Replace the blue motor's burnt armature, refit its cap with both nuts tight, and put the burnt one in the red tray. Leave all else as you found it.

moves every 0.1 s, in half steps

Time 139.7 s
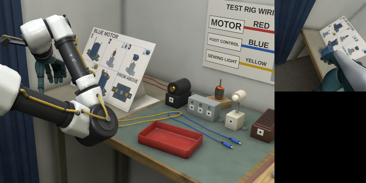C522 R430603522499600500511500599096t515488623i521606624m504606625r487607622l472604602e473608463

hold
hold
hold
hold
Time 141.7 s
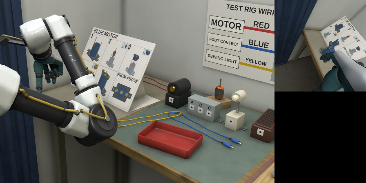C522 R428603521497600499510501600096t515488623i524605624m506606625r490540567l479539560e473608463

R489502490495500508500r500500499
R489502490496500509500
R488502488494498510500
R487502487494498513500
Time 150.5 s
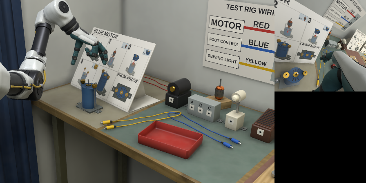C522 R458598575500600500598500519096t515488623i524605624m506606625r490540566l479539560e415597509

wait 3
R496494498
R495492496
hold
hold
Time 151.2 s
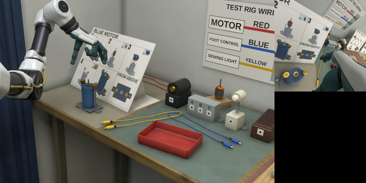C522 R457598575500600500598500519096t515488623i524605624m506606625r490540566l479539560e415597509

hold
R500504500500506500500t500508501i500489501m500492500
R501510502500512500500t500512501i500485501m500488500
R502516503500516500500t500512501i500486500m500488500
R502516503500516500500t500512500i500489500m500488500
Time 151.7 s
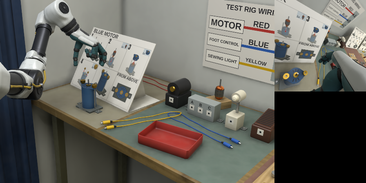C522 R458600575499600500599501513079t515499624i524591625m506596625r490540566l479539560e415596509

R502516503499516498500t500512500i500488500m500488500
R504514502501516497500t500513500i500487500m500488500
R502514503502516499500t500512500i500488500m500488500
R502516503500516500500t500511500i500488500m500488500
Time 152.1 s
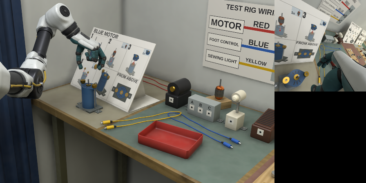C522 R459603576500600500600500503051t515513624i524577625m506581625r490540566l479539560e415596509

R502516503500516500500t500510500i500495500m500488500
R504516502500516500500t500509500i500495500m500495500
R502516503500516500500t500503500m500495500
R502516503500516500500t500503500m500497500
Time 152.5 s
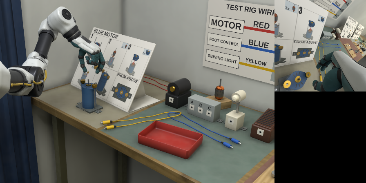C522 R460607577500600500600500494032t515523624i524570625m506571625r490540566l479539560e416594510

R502516503500516500500t500502499i500498499m500497499l500500499
R502514503502516499500t501512497i499493498m500494498r500500498l500500498
R502514503502516499500t500503499i500498499m500498499r500500499l500500499
R502514503500516500500t501509498i499496499m500495499r500500498l500500498
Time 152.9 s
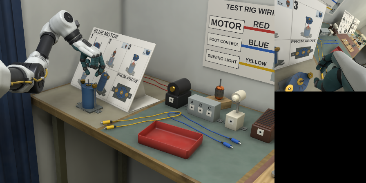C522 R461610579500600500599500483021t516529623i523565624m506566624r490540565l479540559e416591511

R502516503500516500500t499494501i500504501m500502501r500500501l500500501
R504516502500514500500t499496501
R501522502t499494502
R499528498500504500500
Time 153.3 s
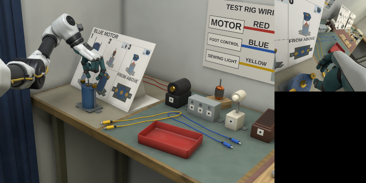C522 R462615580500600500596500473026t515526624i523568625m506567625r490540566l478539559e417589512

R498530497
R498528497
R498524497
R498520497
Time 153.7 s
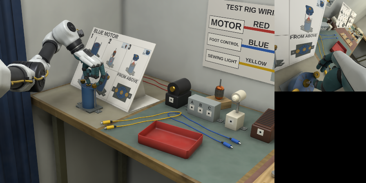C522 R462620580500600500596500472027t515525624i523568625m506567625r490540566l478540560e416591511

R496514498
R497508499
R497504499
R499502498
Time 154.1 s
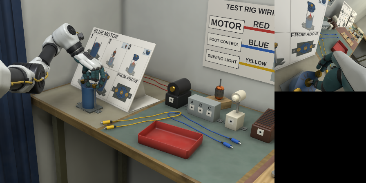C522 R461623580500600500596500472027t514526624i523568625m506567625r490540566l478540560e416592511

hold
Rt501500500
R498502497
hold
hold
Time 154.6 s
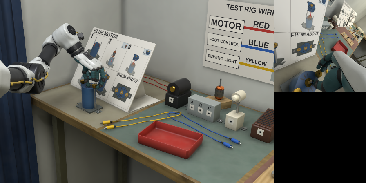C522 R461623580500600500596500472027t514525624i523568625m506567625r490540566l478540560e416592510

R499496498500516500500
R499492498500528500500t501505500i500497500m500496500
R499490498499526498500
Rt500505500i500496500m500496500
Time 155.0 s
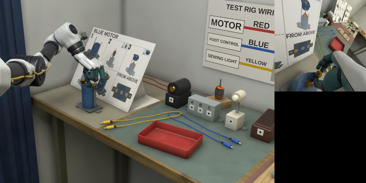C522 R462623580500600500592500461021t515529624i523566625m506565625r490540566l478540560e417585513

Rt500504500i500496500m500496500
Rt500504500m500496500
Rt500504500i500496500m500495500
Rt500499500i500496500m500501500
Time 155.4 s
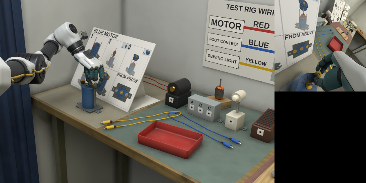C522 R462623580500600500591500460014t515532625i523562625m506561626r490540566l478540560e417585513

Ri500498501
Rt501510497i500497499m500495498r500500499l501500499
Rt502519494i499493497m500490496r500500497l501500497
R496496498500498500500t501516495i499494497m500492497
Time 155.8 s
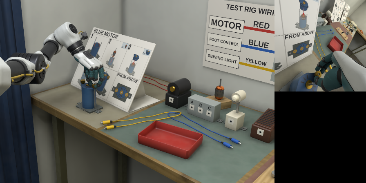C522 R462623580500600499592500460011t516534624i524561625m506561625r490540564l479540558e417585513

R498496497501478502500t501516495i499493497m500492497r500500497
R498496497501456502500t501516494m500491496r500500497l500500498
R498496497502440499500l500500498
R498496497501434497500r500500497l501501498
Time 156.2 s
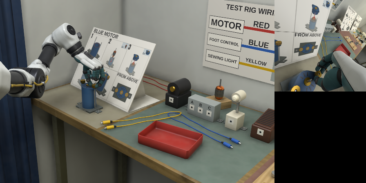C522 R462623580500600500599500486011t516534624i524560625m507561625r490540561l479540555e416595509

R499496498502414499500i498493498r500500497l501501498
R499496498500394500500
R499496498500380500500r500501497l500500498
R499496498500374500500t500519493i498492497m499490496l500500498
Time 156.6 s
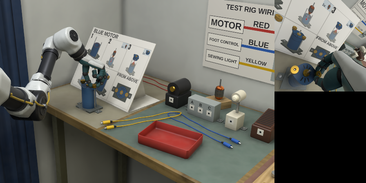C522 R462623579499600500585501552011t516534624i524560625m507560625r490540558l479541553e419610500

R499496498500372500500t500518494i499493497m499491496
R497496499502374499500t500519493i499492497m499491496r499501499l500501499
R497496499502374499500t501522492i499492497m500490496r499502499
R497496499500376500500t501525490i498491497m500489495
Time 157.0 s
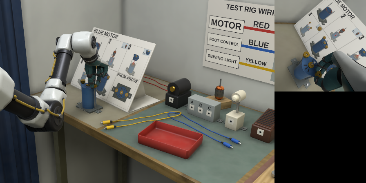C522 R462623579501600500520500598011t516534624i524559624m506560625r490542556l478541551e432616493

R498494501501412502500
R498494501501456502500r500501499
hold
hold
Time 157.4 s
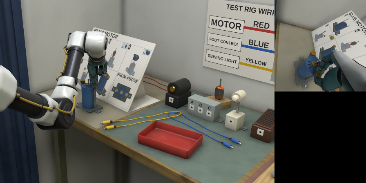C522 R462623579500600500490500600011t516534624i523560624m506560625r490543556l478542551e440613491

hold
Rt500514496i499495499m500494498
R497496499500508500500t500501500i500499500m500499500
R497496499498546501500t500498500i500502500m500502500
R497498499498590501500t500497500i500504500m500504500
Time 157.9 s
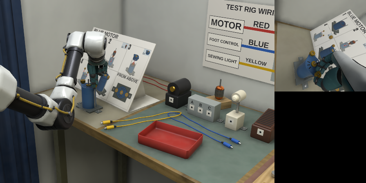C522 R462623579500600500499500600014t516531625i524561625m506561625r490543556l478542551e439614492

R497498499500620500500
R496496498500630500500i500501500m500502500
R496496498500632500500
R499496498499630498500t500499500i500499500m500501500r500499502l500499502
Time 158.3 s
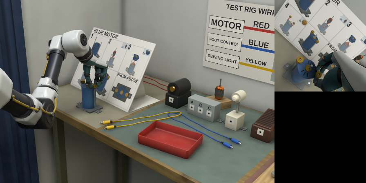C522 R462623580499600500571501571018t516530624i523563625m506564625r490543556l478542551e423614497

R499496498499628498500t499499500i500501500r500498506l500499503
R499494498499624498500t499505500i500497500m500496500r500498510l501498508
R498494497499608498500t499505500l501498507
R498494497499586498500t500505500m500495500
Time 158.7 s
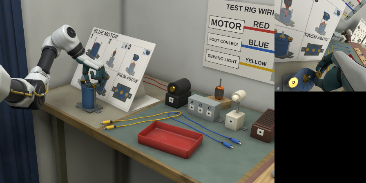C522 R462623580499600501600501508016t515531625i523562625m506562625r490540563l479540557e417601506

R498494497499572498500t500499500i500496501m500501500
R498494497499562498500t501505499i500499500m500498499
R498494497500540500500t502511497i499498499m500496498r500500498l500500498
R498496497500510500500t502514496i499498498m500494498r500500497l501500497
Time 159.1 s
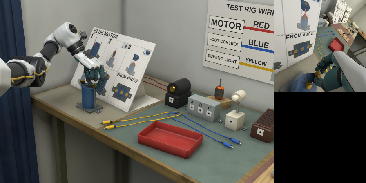C522 R462623580500600500592500461014t514532625i524560625m506562625r490540566l479539559e417586513

R498496497500476500500t502510497m500495498
R500496496500450500500t502510497i500496499m499494498r500500497l501501497
R500496496500436500500r500500497
R500496496500426500500t500509498l500500498
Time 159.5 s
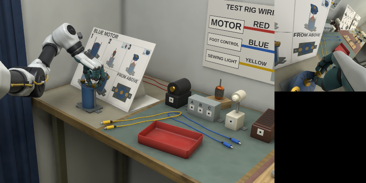C522 R462623580499600500598500479012t516533624i524561625m506560625r490540562l479539556e416597509

R499496498500408500500t499511497i499495499m500496499r500500497l500500498
R499496498500390500500t498512496i499495498l500500498
R498496497502378499500t498514496i499494498m500496498r500501497l500501498
R498496497502374499500m500495498l500501498
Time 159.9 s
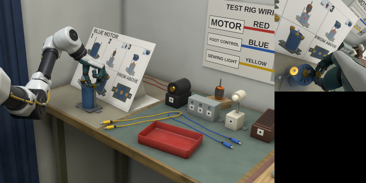C522 R462623579499600499592501539012t516533625i524560625m506560625r490540559l479540554e419611500

R499496498502372499500r500501498
R499496498500372500500r500501498
R497496499500372500500l500501499
R497496499501386502500t499509498i499496499m500497499
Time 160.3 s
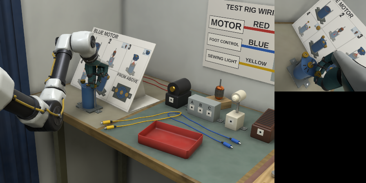C522 R462623579501600499523500597011t516533625i524560625m506560625r490542557l478541552e434616492

R497496499501426502500t500502500i500499500m500499500r500500501l500500501
R497496499501482502500t500498500i500502500m500501500l500499501
R497498499499548503500t500496500i500503500m500504500
R497498499499596503500t499496500i500504500m500505500
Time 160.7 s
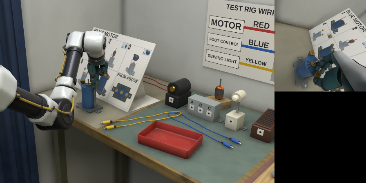C522 R462623579500600500503500600016t517531625i524562625m506561625r490542558l478540552e438614492

R495496499500622500500
R495496499499628498500i500501500r500499502l501500501
R496496498499630498500t499499499r500500503l501499504
R497496499499630498500t499500499r500499504l500499503
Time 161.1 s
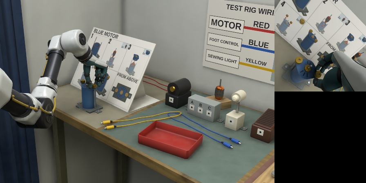C522 R462623579499600500574501567022t516528625i524565625m506565626r490541559l479540554e423614497

R497496499499626498500i499500500
R497496499499620498500t499506500i499495500m501494500r500499506l500500504
R498494497501600497500t500505500l501500504
R498494497501582497500t500505500i500495500m500494500
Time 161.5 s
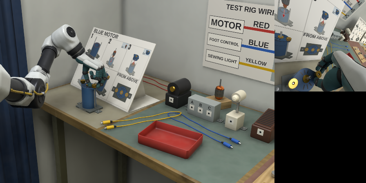C522 R462623580499600500600501497015t515531625i523561626m507561626r490540565l478539558e417601507

R498494497500568500500t500499500i500497500m500499500
R499494498500558500500t501506498i500498499m499497498r500500499
R498496497500536500500t502511497i499496498m500495497r500500497l500500498
R496496498500508500500t502515496i499495498m500493497
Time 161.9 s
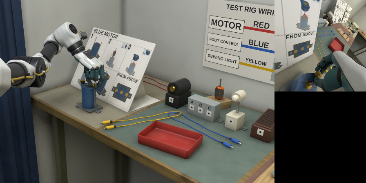C522 R462623580500600500593500463014t514531624i524560625m506561626r490540566l479539559e417586512

R496496498500474500500r500500497l501500497
R498494497500448500500r500500497
R498496497500436500500i499494498m499493497l501501498
R499496498500424500500t501512496r500500497l500500498
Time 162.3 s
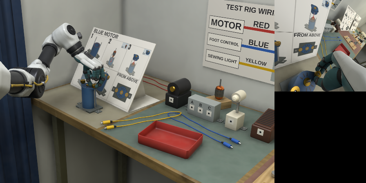C522 R462623579500600500598500480012t516533624i524560625m507560625r491540562l479539556e416597508

R499496498500406500500
R498496497502388499500t500512496r500500497l500500498
R498496497502378499500
R499496498502374499500t499512496m500495498r499501497l500501498
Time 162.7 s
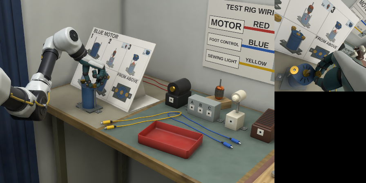C522 R462623579499600500586501551011t516533624i524560625m506559625r491540559l479540553e420612499

R499494498500374500500
R499494498500372500500
R497496499500372500500r500501499l500501499
R497494499502388499500
